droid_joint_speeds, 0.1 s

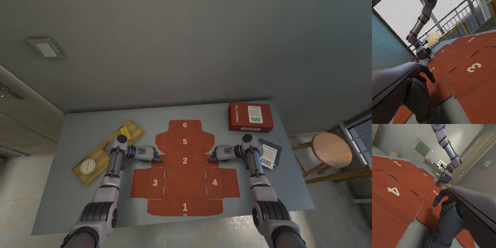R joints 21 7 54 61 -85 -105, 450 -164 14, 0 30 -95, -1 95 30, 37, tips 16 11 114, 24 82 115, 5 44 74, -11 40 66, -27 38 60. L joints 21 8 54 62 -85 -105, 449 173 15, 0 -30 -95, 0 95 -30, 36, tips 16 -11 114, 24 -82 116, 5 -43 74, -11 -40 66, -27 -38 59. Torso joints 592. Base. Head 0 63. Camera 223 0 905, 45 0 -89, 0 -100 0

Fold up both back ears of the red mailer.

[-0.01, -0.05, 0.05, -0.05, 0.01, 0.05, 0.61, -0.018, 0.005, -0.003, 0.000, 0.000, 0.000, 0.000, 0.000, 0.000, 0.000, 0.000, 0.000, 0.000, 0.000, 0.000, -0.02, -0.08, 0.07, -0.07, 0.02, 0.06, 0.61, 0.000, 0.000, 0.000, 0.000, 0.000, 0.000, 0.000, 0.000, 0.000, 0.000, 0.000, 0.000, 0.000, 0.000, 0.000, 0.000, 0.000, 0.000, 0.00, 0.00, 0.00]
